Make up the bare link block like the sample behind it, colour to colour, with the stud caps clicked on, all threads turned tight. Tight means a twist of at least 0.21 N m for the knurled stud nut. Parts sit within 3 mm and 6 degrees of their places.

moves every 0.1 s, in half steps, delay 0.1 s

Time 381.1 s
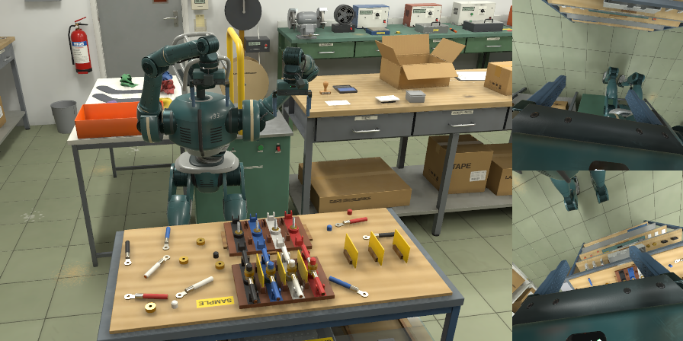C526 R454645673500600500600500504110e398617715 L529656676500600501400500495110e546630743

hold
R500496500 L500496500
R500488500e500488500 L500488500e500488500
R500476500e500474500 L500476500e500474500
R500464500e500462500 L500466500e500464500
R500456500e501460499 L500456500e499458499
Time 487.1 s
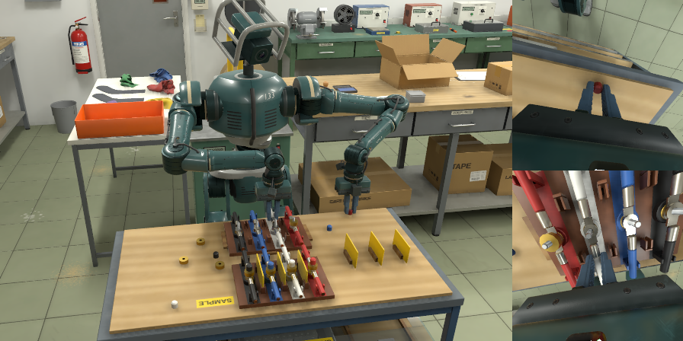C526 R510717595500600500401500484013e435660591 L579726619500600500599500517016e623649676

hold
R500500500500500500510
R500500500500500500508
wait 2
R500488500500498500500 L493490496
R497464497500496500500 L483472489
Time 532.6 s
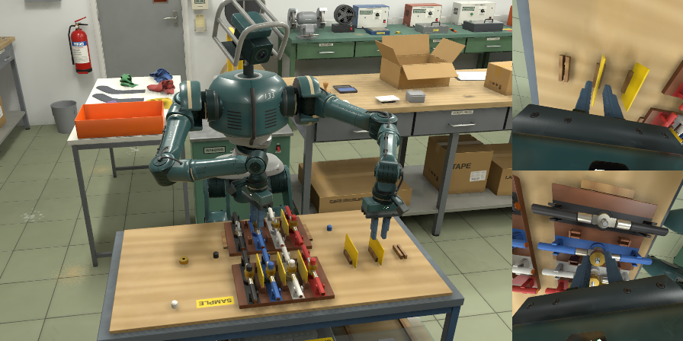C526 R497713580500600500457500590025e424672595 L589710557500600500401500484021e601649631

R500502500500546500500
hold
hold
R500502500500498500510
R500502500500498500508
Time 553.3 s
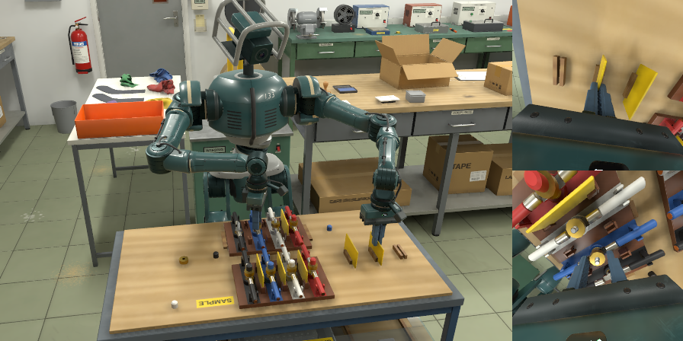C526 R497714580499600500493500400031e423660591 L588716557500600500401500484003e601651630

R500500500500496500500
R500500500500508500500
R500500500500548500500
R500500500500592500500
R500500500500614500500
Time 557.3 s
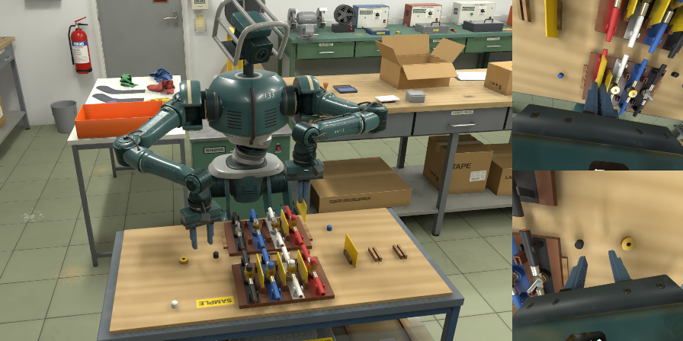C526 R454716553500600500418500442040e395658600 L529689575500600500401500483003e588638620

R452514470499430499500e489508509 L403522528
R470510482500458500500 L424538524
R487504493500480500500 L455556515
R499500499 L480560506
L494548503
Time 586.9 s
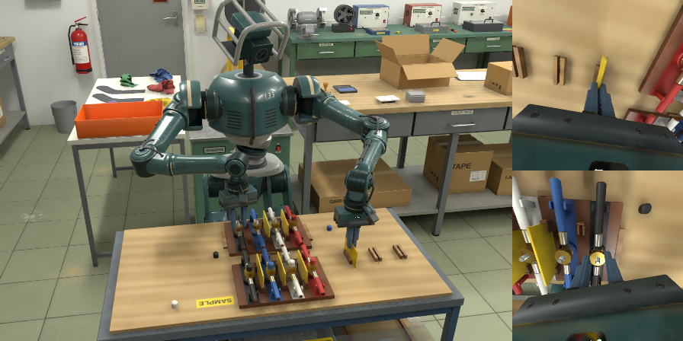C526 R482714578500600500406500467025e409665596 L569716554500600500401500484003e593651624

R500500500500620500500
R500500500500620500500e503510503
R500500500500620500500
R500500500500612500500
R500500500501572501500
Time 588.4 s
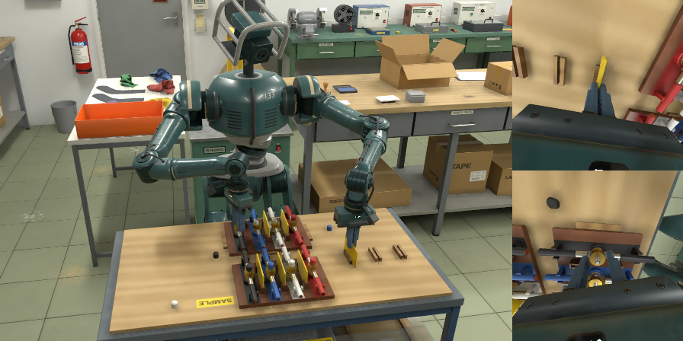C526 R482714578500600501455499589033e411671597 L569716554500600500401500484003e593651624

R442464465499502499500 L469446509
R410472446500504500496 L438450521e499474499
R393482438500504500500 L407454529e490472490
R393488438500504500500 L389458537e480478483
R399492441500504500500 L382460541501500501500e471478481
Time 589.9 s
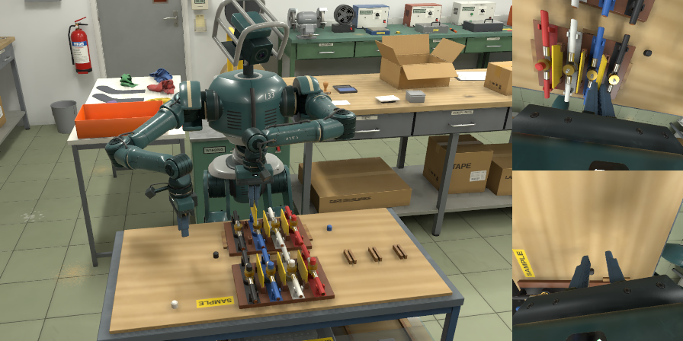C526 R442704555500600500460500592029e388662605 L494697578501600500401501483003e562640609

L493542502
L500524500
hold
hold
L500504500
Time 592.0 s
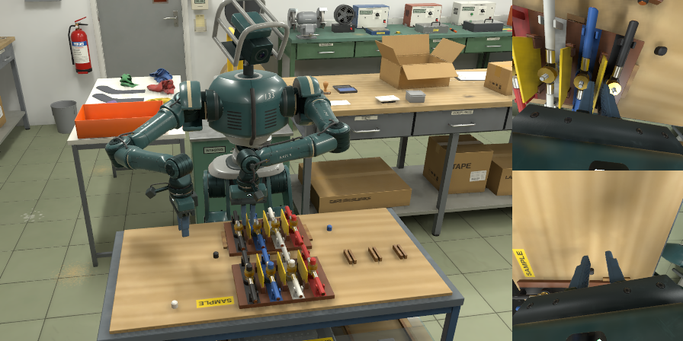C526 R443704555500600500460500592029e388662606 L491711579500600500401500483014e560647608

R523498545 L538420481
R523500545 L567428468500502500515
R516500532 L594460455
R509500517 L607490448
L611506443e555498520
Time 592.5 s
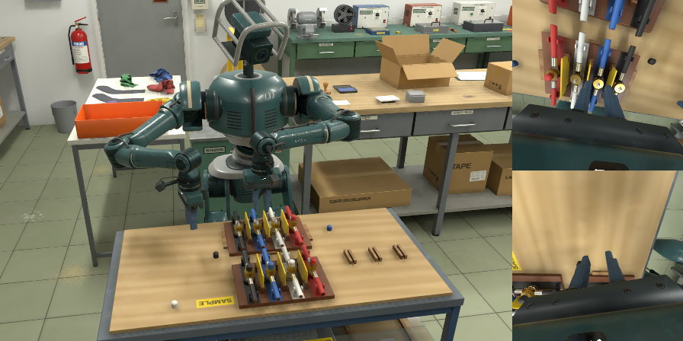C526 R448704565500600500460500592029e387663607 L504696573500600500401500484028e569641611

R501500501 L611514446
L610520448
L604528451
L596532453
L576530462499502499500
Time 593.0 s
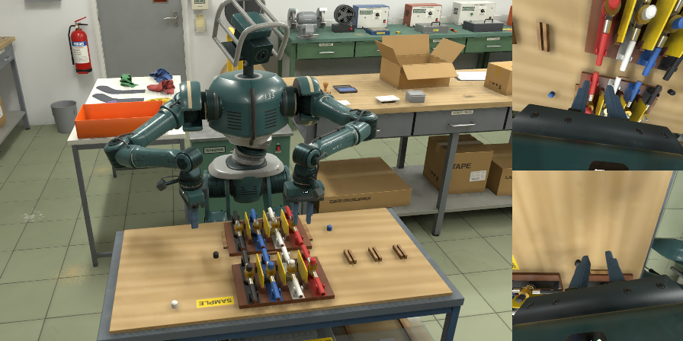C526 R448704566500600500460500592029e387663607 L534700558500600500401500484029e582643616

L551522474
L527512487
L510506496
hold
hold
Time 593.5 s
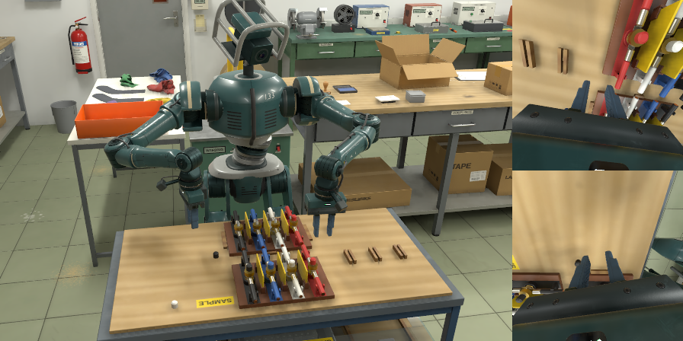C526 R448704566500600500460500592029e387663607 L546705552500600500401500485029e584646617

hold
B500499501
B499496507
B497490515
B496484524
B495479531
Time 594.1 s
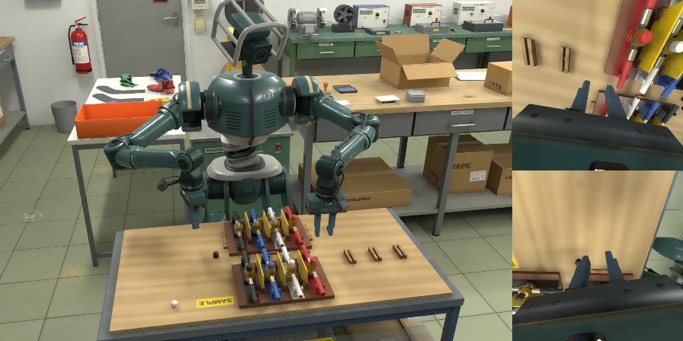C526 R449704565500600500458500591029e387663605 L548705554500600500401500483029e584646620

B494475538
B494471544
B493468549
B493465553
B492464555
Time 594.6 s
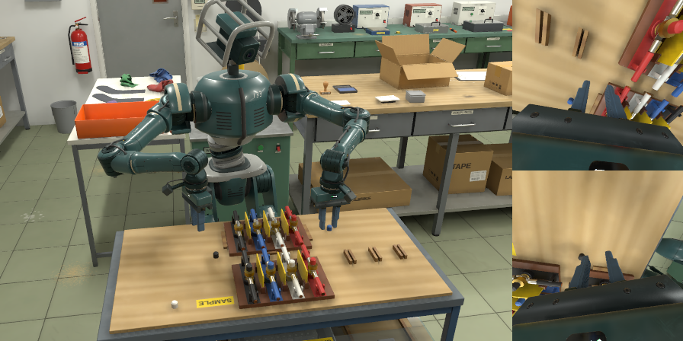C526 R453704561500600500445500584029e386663591 L552705565500600500405500468029e578646635

B492464555
B493464555
B493465553
B493467550
B493470546
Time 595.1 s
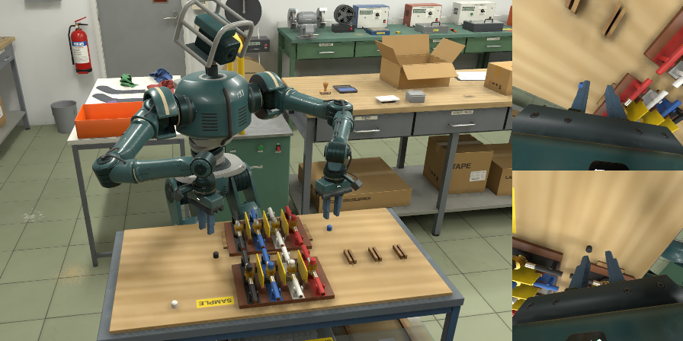C526 R460704557500600500429500570029e388663572 L556705581500600500414500450029e567646655

B494474540
B495478533
B496483526
B497489518
L500500500 B499494509
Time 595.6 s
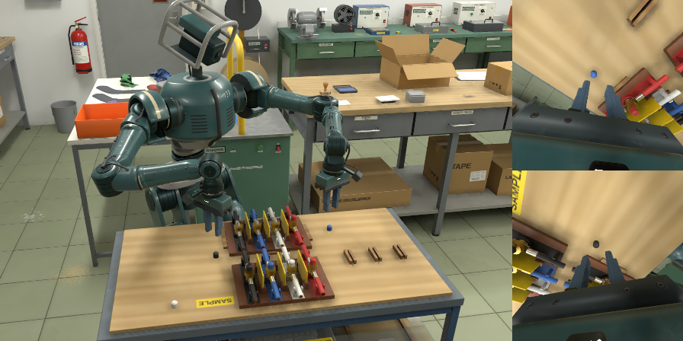C526 R465704554500600500420500560029e391663560 L557705592500600500422500438029e557646667

hold
hold
hold
hold
hold
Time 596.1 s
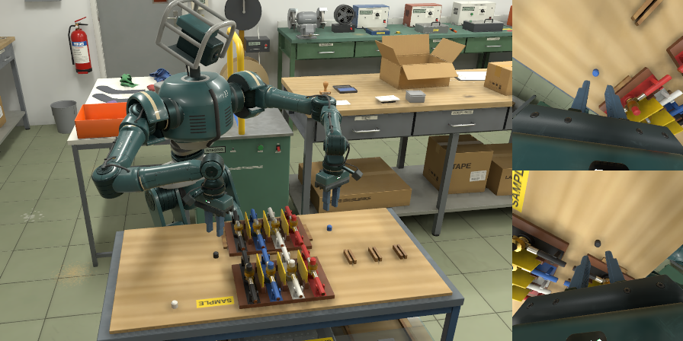C526 R466704554500600500419500558029e392663558 L557705593500600500423500437029e556646668

hold
R500530500
R500558500
R499572501
R500568500
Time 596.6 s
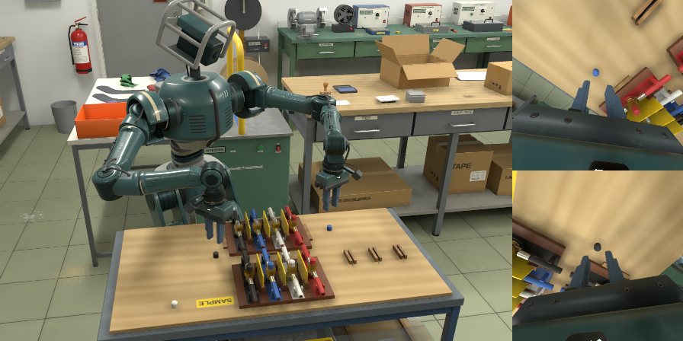C526 R466712554500600500419500558029e392665559 L557705593500600500423500437029e556646668

R499558501
R500544500
R500526500
R500512500500500500480
hold
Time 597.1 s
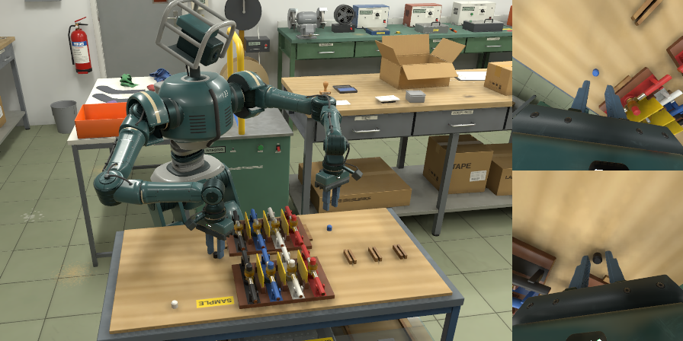C526 R466724554500600500419500558029e391670561 L557705593500600500423500437029e556646668

hold
hold
hold
hold
R501496501
R506480508
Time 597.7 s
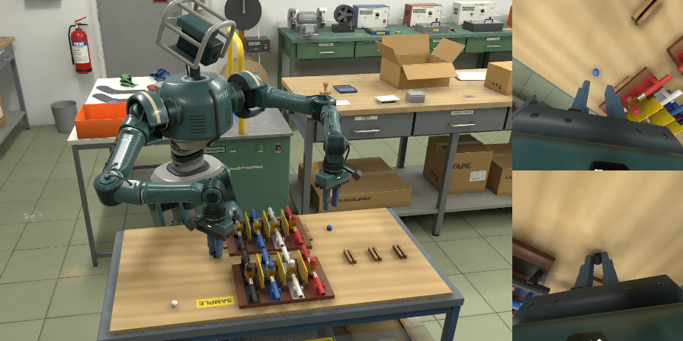C526 R466725554500600500419500558016e391671561 L557705593500600500423500437029e556646668

R516460521
R535440548
R550432571
R556436580
R553450577e566480495
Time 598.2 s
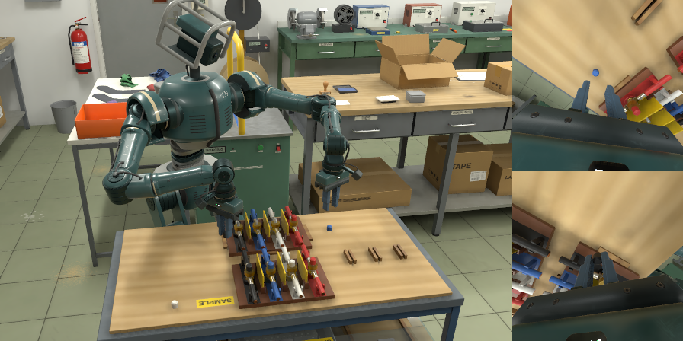C526 R474711566500600500419500558016e398669559 L557705593500600500423500437029e556646668

R540468559e552472495
R525486538e533482498
R513496518501500499500
hold
R500500500
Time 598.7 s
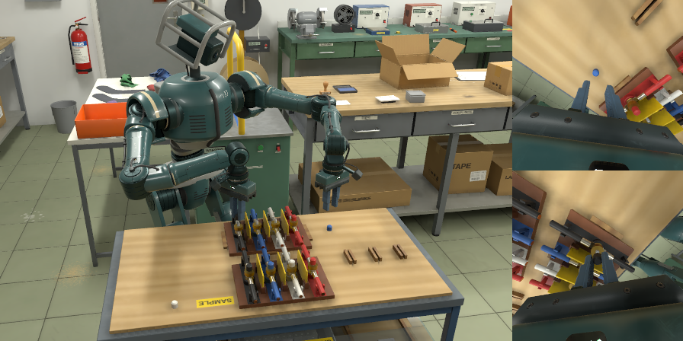C526 R482705578500600500419500558016e411664559 L557705593500600500423500437029e556646668

hold
R500504500
R500520500
R500534500
R500526500
R500510500
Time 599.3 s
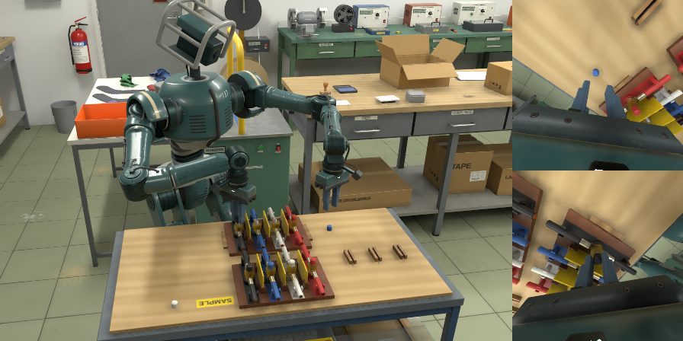C526 R482709578500600500419500558016e410666559 L557705593500600500423500437029e556646668

hold
hold
R499500499500500500510 L503532503
R499500499500500500508 L504564504
R500492500 L504578504
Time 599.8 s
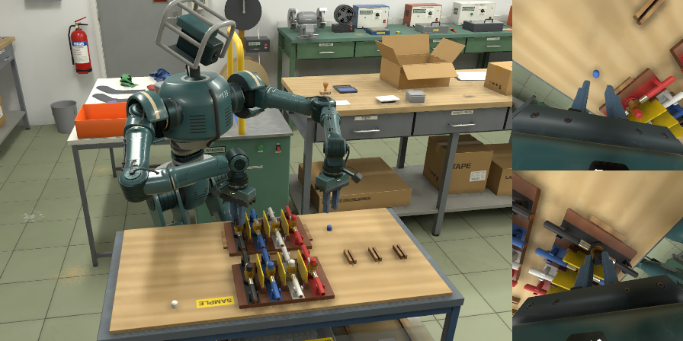C526 R482710578500600500419500558021e410667559 L557710594500600500423500437029e556647668

R501482501 L501572501
R501480501 L501554501
R500484500500500500476 L500534500
R500490500 L499520499
R500498500 L500510500500500500480
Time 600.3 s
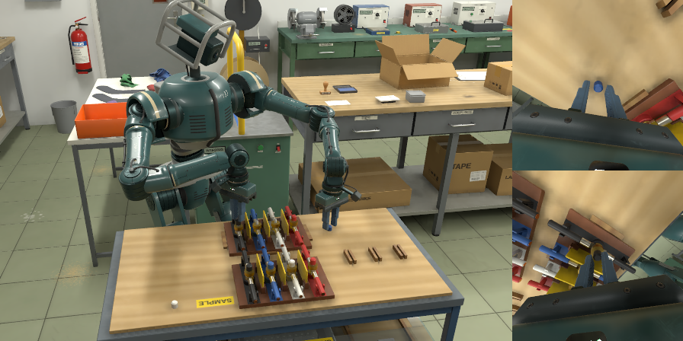C526 R482706578500600500419500558011e410665559 L558725594500600500423500437029e555656668

R500508500
R500516500 L500500500
R500520500
R500526500
R500534500
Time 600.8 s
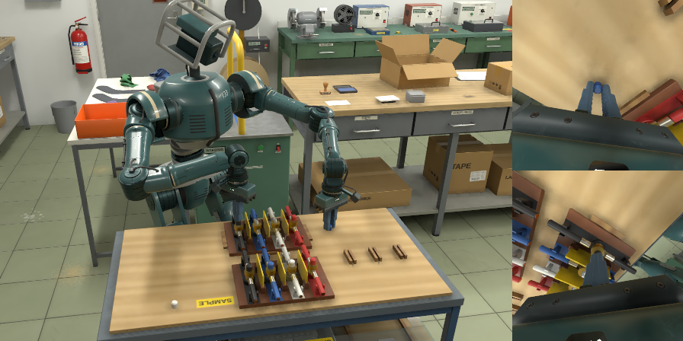C526 R482707578501600499419501558000e410666559 L558725594500600500423500437016e555657668

R500538500
R499540501
hold
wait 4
L504502496
L506504494
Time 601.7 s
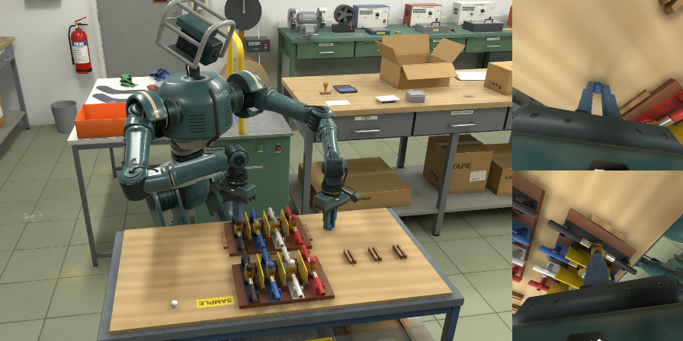C526 R482707578501600499419502558000e410666559 L557725594500600500423500437016e555657668

hold
hold
hold
R500514500 L491482494
R499488499 L477460492e504474501
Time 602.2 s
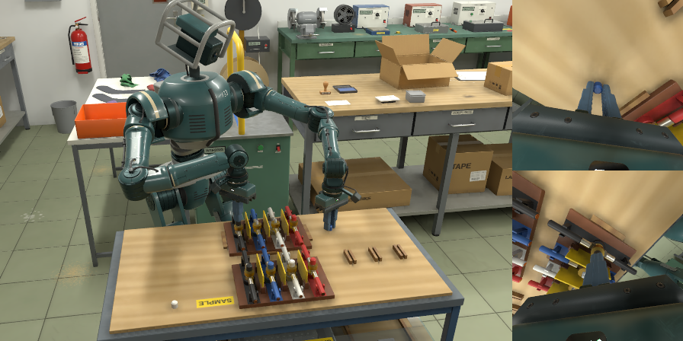C526 R482707578501600499419501558000e410666559 L558725594500600500423500437016e554657667

R493460487e494472492 L447440485e500464492
R484444471500500500529e483448486 L418430484e493464482
R468468438e459458488 L406432481e487466476
R458504409e439482494 L409444481
R449522392 L405464480
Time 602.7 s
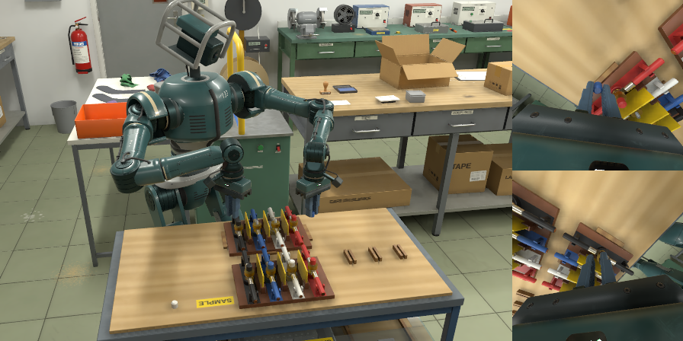C526 R476700565500600500419500558021e402658557 L537707589501600500423500436016e552647662

R443526386 L396484477
R442528385 L387498476
R443528383 L382502475500500503500
R443528383 L391504477
R443528386 L408506480e454502458
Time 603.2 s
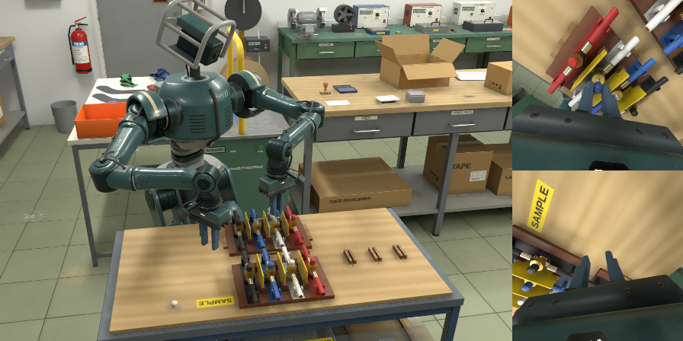C526 R462707537500600501419499558029e391658557 L510705583500600500423500437016e544647652

R442528385 L435512487e464500468
R443530386 L463514492
R449534392 L486510497
R456534404
R469532431
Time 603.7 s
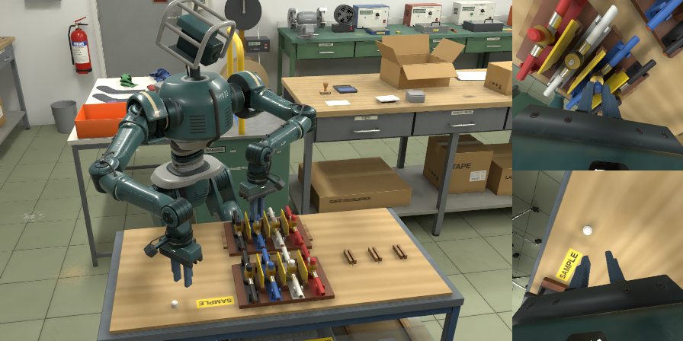C526 R447715506500600501419500558029e391658557 L498708580500600500423500436016e536648645

R482524458
R493512482
hold
hold
hold
hold
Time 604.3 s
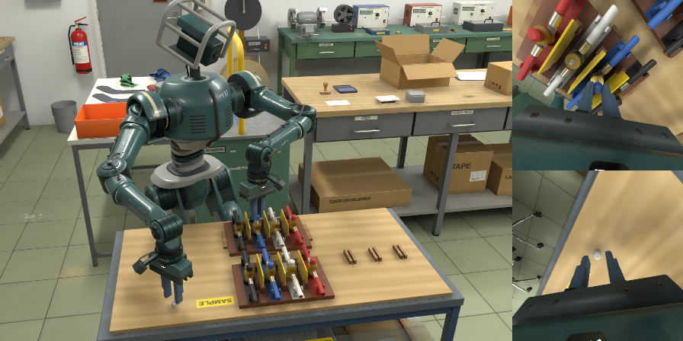C526 R443719499500600500419500558029e396659557 L498708581500600500423500437016e536648645

L499500501
R503500500
L499500501
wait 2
L500502500
L500508503
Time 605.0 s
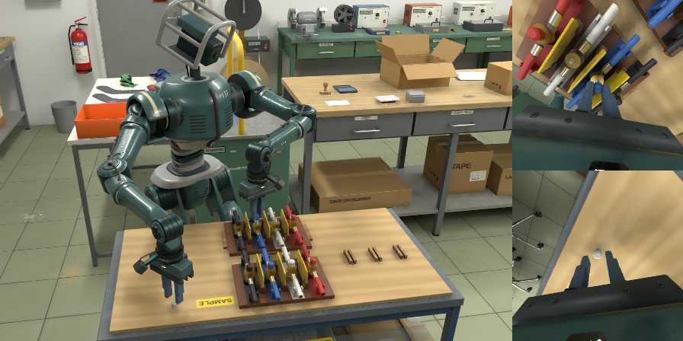C526 R443719499500600500419500558029e396659557 L498708581500600500423500437016e536648645

L500516503
L500520500
L499516499
hold
hold
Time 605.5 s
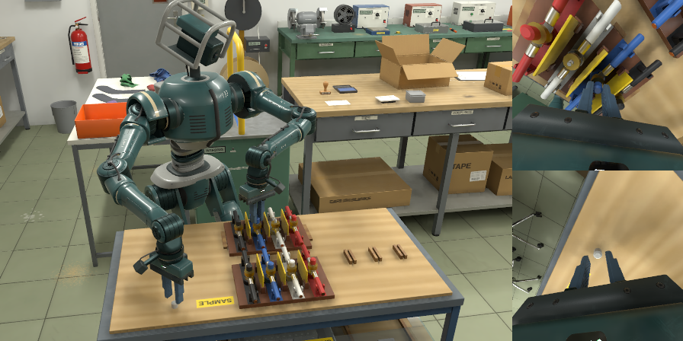C526 R443719499500600500419500558029e396659557 L498711581500600500423500436016e536650645

R500518500 L500500500500500500510
R500534500 L500500500500500500508
R499528501 L500492500
R500514500500500500480 L501482499
L501480499
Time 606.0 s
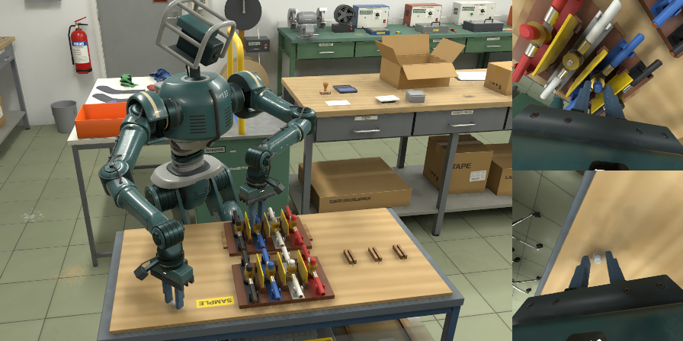C526 R443724499500600500419500558029e397661557 L498711581500600500423500437024e536650645

L501484499
hold
hold
L500500500500500500476
hold
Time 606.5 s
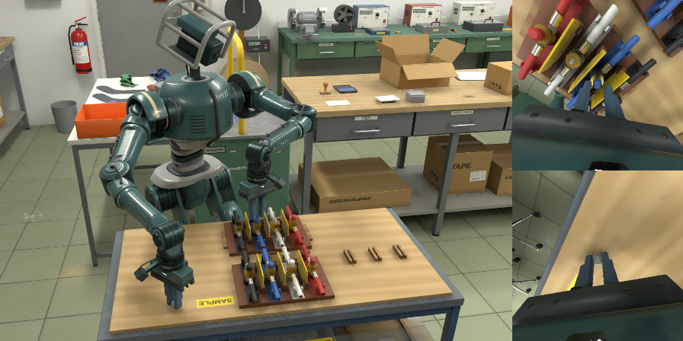C526 R443724499500600500419500558016e397661557 L498707581500600500423500436024e536648645

hold
hold
hold
hold
L500502500
L500508500
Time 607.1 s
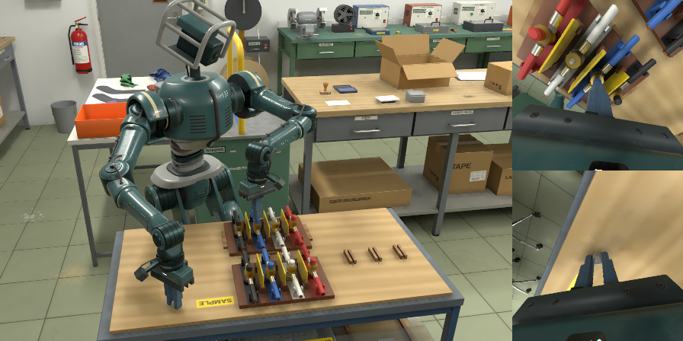C526 R443724499500600500419500558016e397661557 L498707581500600500423500436000e536648645

L500516500
L500520500
L500526500
L500532500
L500538500
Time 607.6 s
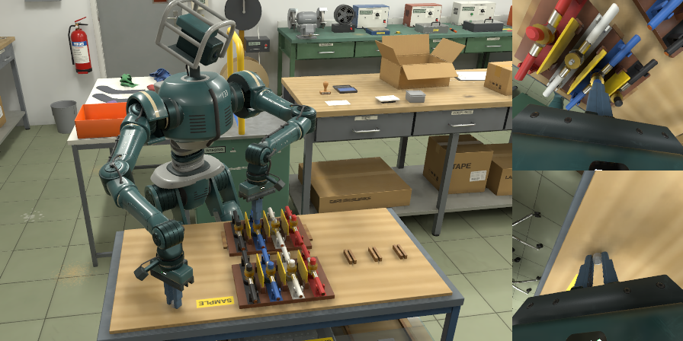C526 R443724499500600500419500558016e397661557 L498708581500600499423499436000e536649645

R501504499
hold
hold
hold
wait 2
R503504494
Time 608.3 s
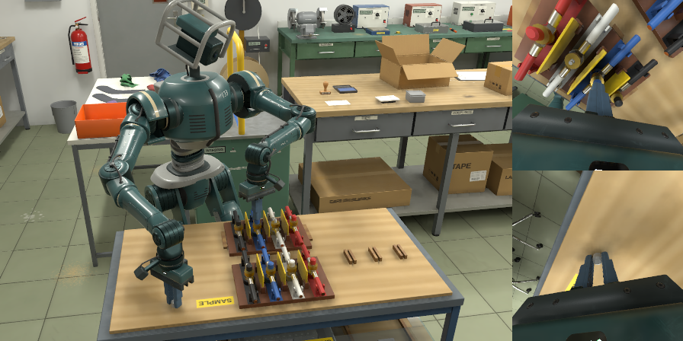C526 R443724499500600500419500558016e397661557 L498709581500600499423499436000e536649645

R501504493
hold
R501504496
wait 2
R510490507 L500516500
R524474524 L503488500
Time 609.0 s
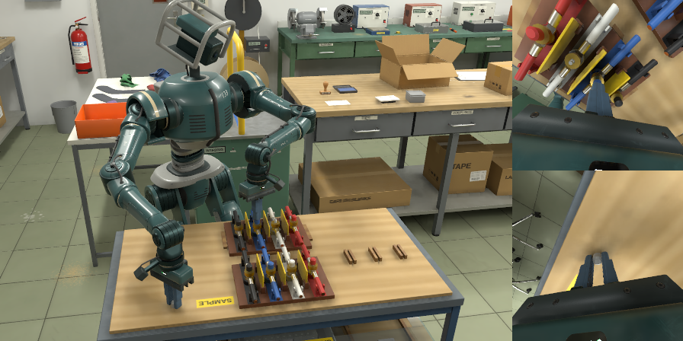C526 R443724499500600500419500559016e397661557 L498709581500600499423500436000e536649645

R545468552e489494497 L514448503e510466507
R563466578e490492499 L534416508500500500530
R573472591 L571434516
R575478592 L605474521
R578480592 L623494525
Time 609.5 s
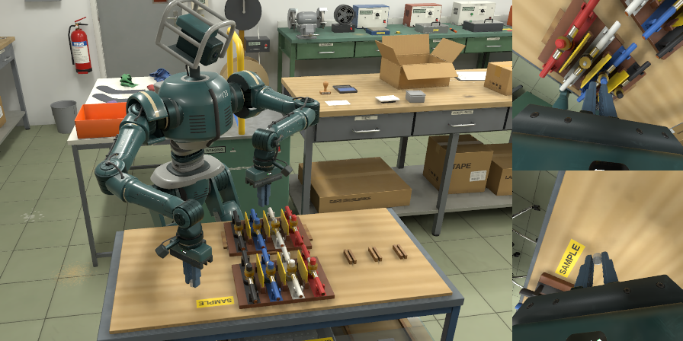C526 R456716514500600499419500559016e395660557 L506696583500600500423500436012e541642649

R576478594e518502501 L625500527e549496556
R575476592e540500499 L625502527e542496555
R575478592e550498501 L625504527499500499500e539500549
R578478592e558500503 L625510527e532504545
R575480592e561502506 L623514525e522506535
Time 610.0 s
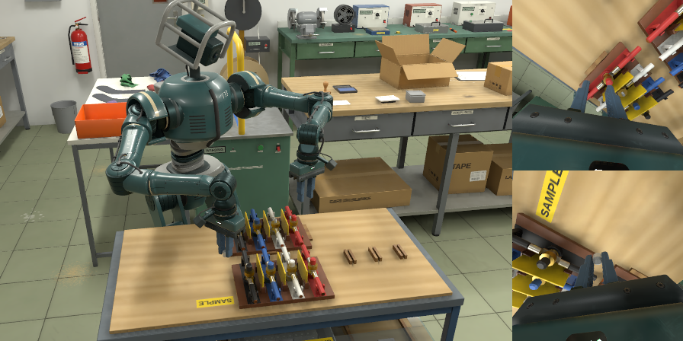C526 R477710539500600500419500558016e404660557 L539695590500600500423500436030e553642664

R575480592 L616512524
R575482592 L604512523
R575486592 L578510517
R576492591 L548506511
R570498585 L521502504
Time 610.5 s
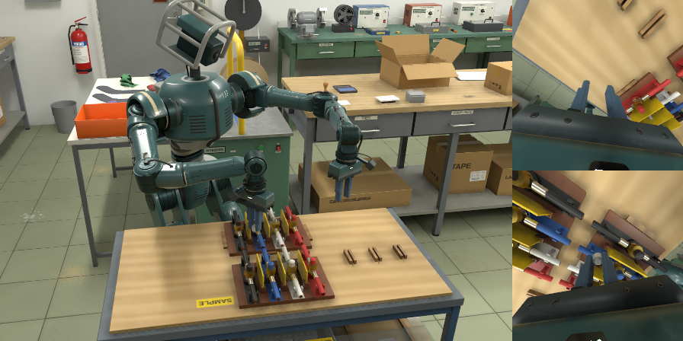C526 R497705565499600500419500558016e423660560 L568698596499600500423499437030e558644671

R562504577 L506500500
R543510553
R524514529
R509510511
R503504503
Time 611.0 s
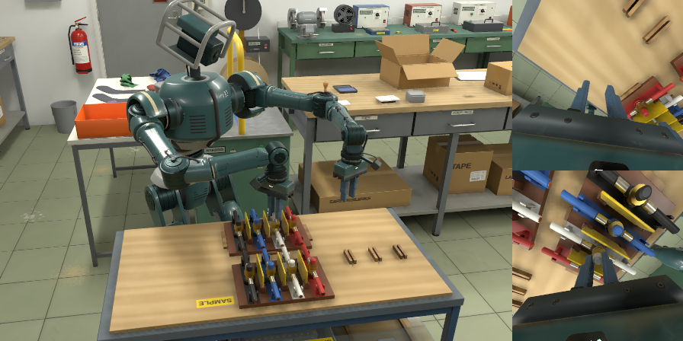C526 R511706582499600500419499559016e438661567 L571698597500600500423499436030e558644671

hold
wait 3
R499500501
R497498503
hold
hold
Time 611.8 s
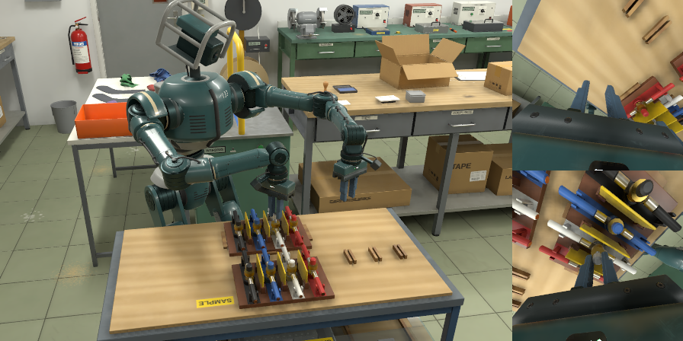C526 R511707583500600500419500558016e439661567 L571698597500600500423500436030e558644671

hold
R500504500
R500508500
R500514500
R500518500
R500514500
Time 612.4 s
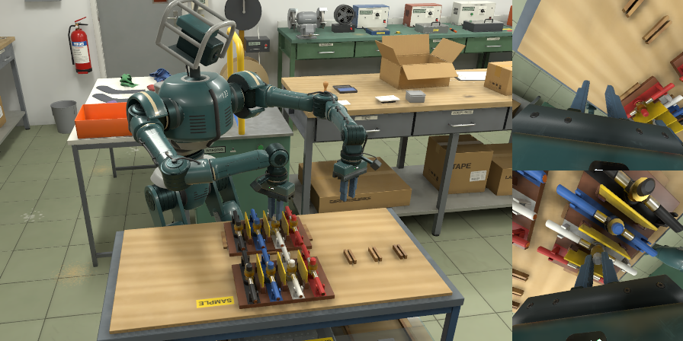C526 R511709583500600500419500558016e438662568 L571698597500600500423500436030e558644671

hold
hold
R499500501500500500510
R499500501500500500508
hold
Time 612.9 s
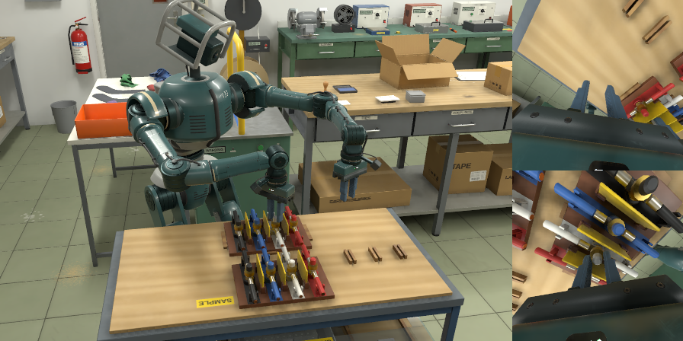C526 R511710583500600500419500558024e438663568 L571698597500600500423500436030e558644671

hold
hold
R501492499
R501482499
R500480500
R500484503
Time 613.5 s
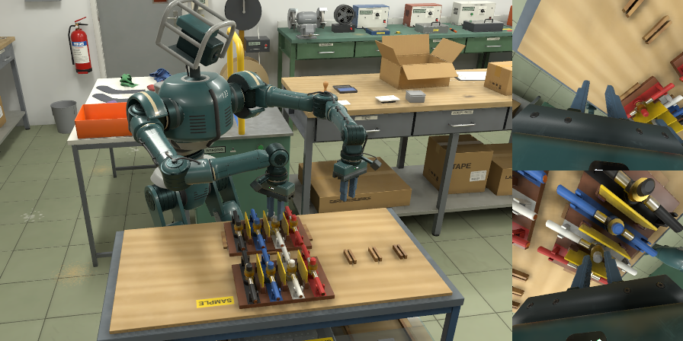C526 R511707583500600500419500558024e439661567 L571698597500600500423500436030e558644671

hold
R500496500
R500500500500500500476
hold
hold
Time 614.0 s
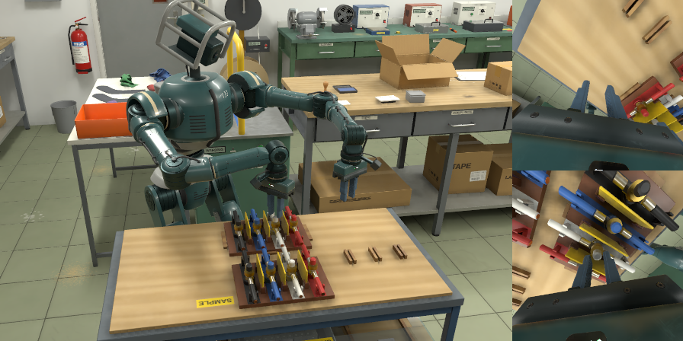C526 R511706583500600500419500558017e439661567 L571698597500600500423500436030e558644671

R500500500
hold
hold
hold
R500508500
R500516500
